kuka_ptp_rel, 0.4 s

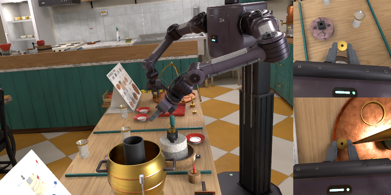R joints 32 79 -73 82 -65 -30 32, 265 -612 36, -24 -44 -87, -88 47 1, 23. L joints 70 58 -92 97 -29 -4 -104, 593 153 191, 49 -51 -71, -72 -70 0, 22. Torso joints 818. Base. Camera 1009 1233 651, -33 -90 -30, -92 37 -10

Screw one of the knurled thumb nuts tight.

R: PTP_REL {A1 2.09, A2 -2.77, A3 0.42, A4 -5.30, A5 -4.76, A6 2.76, A7 7.01}
R: GRIP(16.5)
L: PTP_REL {A1 0.02, A2 -0.05, A3 0.00, A4 -0.05, A5 -0.03, A6 0.00, A7 0.02}
L: GRIP(13.3)
